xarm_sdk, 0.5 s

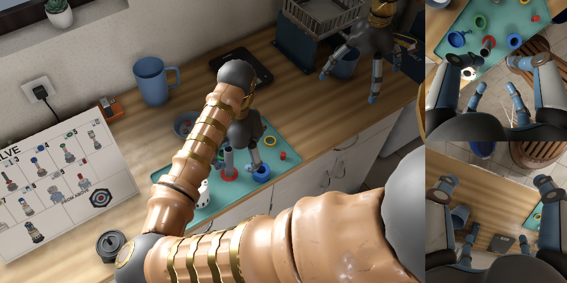R 425 -422 216, 0 0 -100, 64 77 0, 195, tips 0 -110 179, 109 0 179, 0 109 179, -109 0 179. L 513 28 186, 0 0 -100, -17 -99 0, 78, tips 0 49 179, 49 0 179, 0 -49 179, -49 0 179. Camera 131 458 1050, 43 -39 -81, -72 -69 -5
right.set_servo_cartesian([424.9, -422.2, 216.3, 179.8, -0.2, 140.1])
right.set_gripper_position(850)
right.move_thumb(0.0, -109.6, 178.9)
right.move_index(109.4, 0.0, 179.0)
right.move_middle(0.0, 109.4, 179.0)
right.move_ring(-109.4, 0.0, 179.0)
left.set_servo_cartesian([513.0, 28.0, 185.8, 180.0, 0.1, -9.8])
left.set_gripper_position(340)
left.move_thumb(0.0, 49.2, 178.8)
left.move_index(48.6, 0.0, 179.1)
left.move_middle(0.0, -48.6, 179.1)
left.move_ring(-48.8, 0.0, 179.1)

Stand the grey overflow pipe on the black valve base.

right.set_servo_cartesian([424.7, -422.5, 216.2, 179.8, -0.2, 140.1])
left.set_servo_cartesian([550.9, 16.1, 180.6, 180.0, 0.1, -9.8])
left.set_gripper_position(152)
left.move_thumb(0.0, 30.2, 176.2)
left.move_index(27.3, 0.0, 175.0)
left.move_middle(0.0, -27.4, 175.0)
left.move_ring(-27.6, 0.0, 175.0)
